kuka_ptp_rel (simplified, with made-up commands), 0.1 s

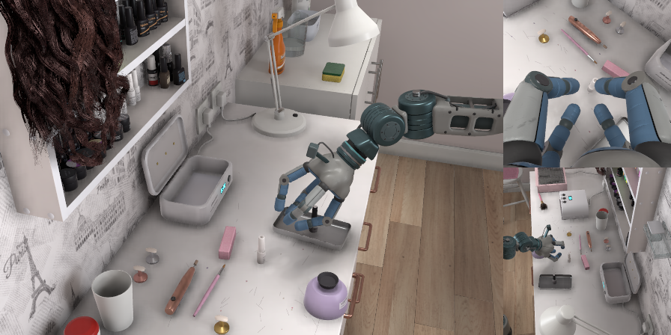R joints 68 -120 83 18 -22 35 118, 467 480 883, 14 69 -71, 74 -55 -40, 37, tips 0 -28 157, 28 0 157, 0 28 157, -28 0 157. Torso joints 577. Camera -322 1008 1612, 74 -40 -54, -48 -88 1

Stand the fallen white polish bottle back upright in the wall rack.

PTP_REL {A1 5.58, A2 -4.83, A3 1.38, A4 -0.24, A5 0.86, A6 -4.16, A7 1.30}
GRIP(36.8)
